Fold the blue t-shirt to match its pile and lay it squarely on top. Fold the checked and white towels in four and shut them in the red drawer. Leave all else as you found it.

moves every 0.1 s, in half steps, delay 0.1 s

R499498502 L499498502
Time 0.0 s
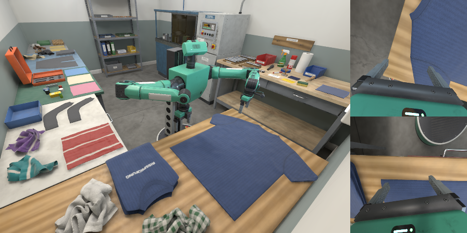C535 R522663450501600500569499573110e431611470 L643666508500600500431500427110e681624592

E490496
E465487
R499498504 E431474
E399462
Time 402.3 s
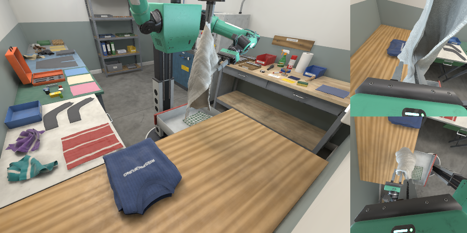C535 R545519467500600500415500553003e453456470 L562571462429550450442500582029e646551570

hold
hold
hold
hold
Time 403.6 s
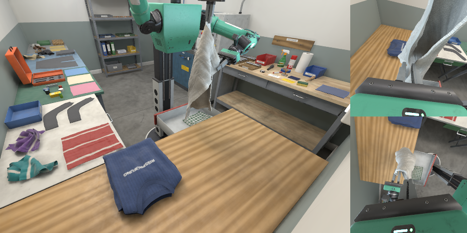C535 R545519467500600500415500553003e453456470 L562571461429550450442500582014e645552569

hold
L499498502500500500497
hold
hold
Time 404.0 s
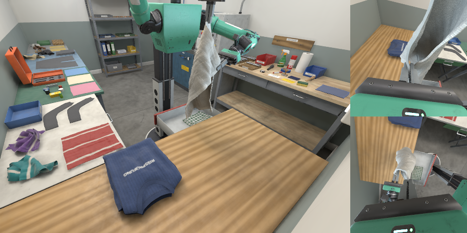C535 R545519467500600500415500553003e453456470 L563571460429550450442500582003e645552569

hold
L498500503500500500497
hold
hold
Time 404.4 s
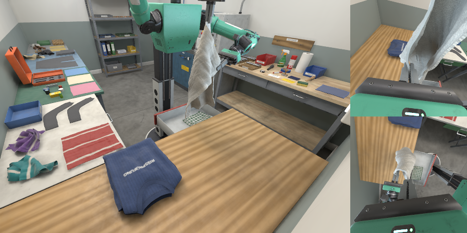C535 R545519467500600500415500553003e453456470 L563571460429550450442499582003e645552569

hold
hold
hold
hold
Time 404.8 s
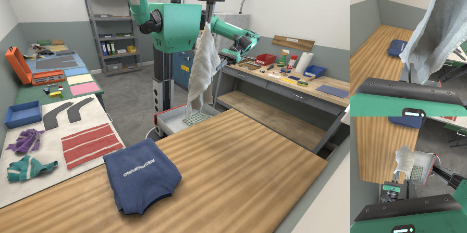C535 R545519467500600500415500553003e453456470 L563571460429550450442499582003e645552569

hold
hold
hold
hold
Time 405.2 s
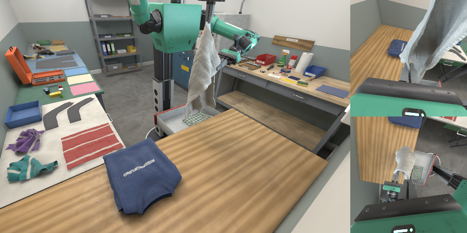C535 R545519467500600500415500553003e453456470 L563571460429550450442499582003e645552569

hold
hold
hold
hold
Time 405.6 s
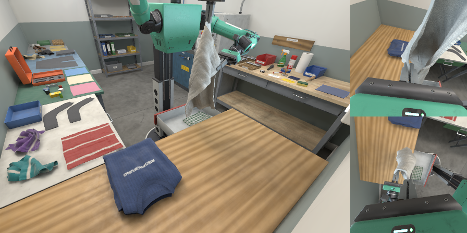C535 R545519467500600500415500553003e453456470 L563571460429550450442499582003e645552569

hold
hold
hold
hold
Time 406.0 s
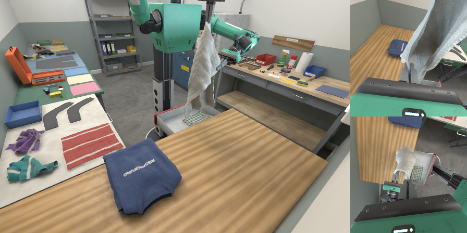C535 R545519467500600500415500553003e453456470 L563571460429550450442499582003e645552569

hold
hold
hold
hold
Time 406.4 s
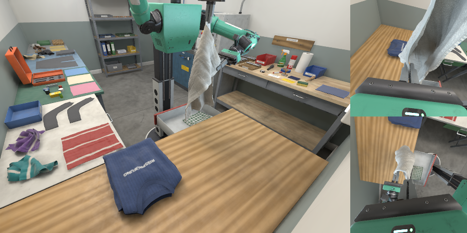C535 R545519467500600500415500553003e453456470 L563571460429550450442499582003e645552569

hold
hold
hold
hold
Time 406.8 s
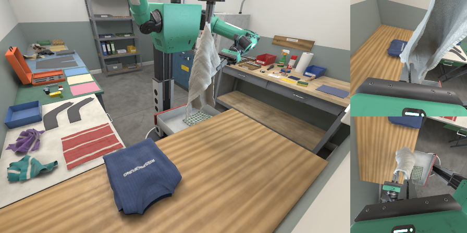C535 R545519467500600500415500553003e453456470 L563571460429550450442499582003e645552569

hold
hold
hold
hold
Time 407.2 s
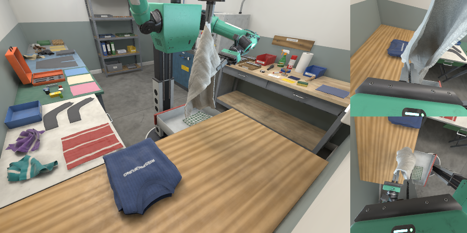C535 R545519467500600500415500553003e453456470 L563571460429550450442499582003e645552569

hold
hold
hold
hold
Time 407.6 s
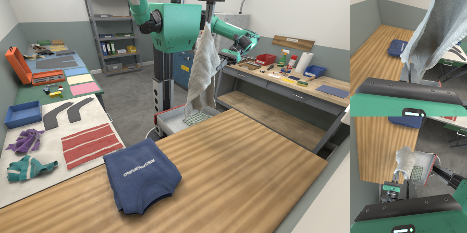C535 R545519467500600500415500553003e453456470 L563571460429550450442499582003e645552569

hold
hold
hold
hold
